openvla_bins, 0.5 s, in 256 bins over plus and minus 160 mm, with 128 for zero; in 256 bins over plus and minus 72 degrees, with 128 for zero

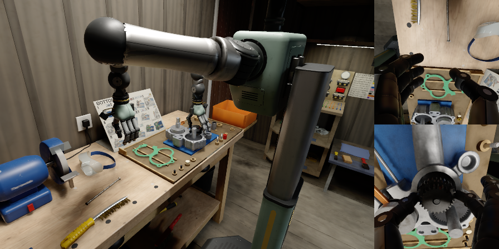R 53 16 1250, -3 92 40, 80 26 -54, 57, tips 0 -39 145, 23 78 145, 0 36 146, -23 78 145. L -254 50 853, -4 92 40, -79 -27 55, 42, tips 0 31 144, 23 -30 146, 0 -29 146, -23 -29 146. Base. Camera 632, 4 -91 -40

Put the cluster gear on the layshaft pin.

128 135 131 128 128 128 86 128 128 128 128 128 128 128 128 128 128 128 128 128 128 128 128 128 128 85 128 128 128 128 128 128 128 128 128 128 128 128 128 128 128
